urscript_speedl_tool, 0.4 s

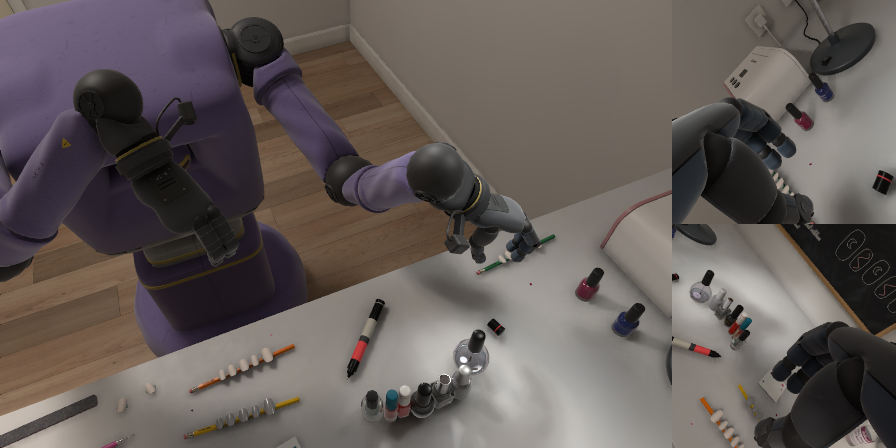R -190 477 376, 4 100 -5, 66 -7 -75, 36, tips 17 14 106, 26 66 106, 7 66 106. L 209 587 423, 6 100 -1, -99 6 -14, 36, tips 17 -14 105, 26 -66 107, 7 -66 107. Camera 1474, -4 77 64, 100 6 0

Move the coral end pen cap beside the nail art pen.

speedl(in_tool([0.001, -0.001, 0.000, 0.00, 0.00, 0.00]), a=5) # right
rq_move(143) # right
set_thumb([0.000, 0.000, 0.000]) # right
set_index([0.000, 0.000, 0.000]) # right
set_middle([0.000, 0.000, 0.000]) # right
speedl(in_tool([0.059, 0.014, 0.119, -0.15, -0.06, -0.18]), a=5) # left
rq_move(143) # left
set_thumb([0.000, 0.000, 0.000]) # left
set_index([0.000, 0.000, 0.000]) # left
set_middle([0.000, 0.000, 0.000]) # left
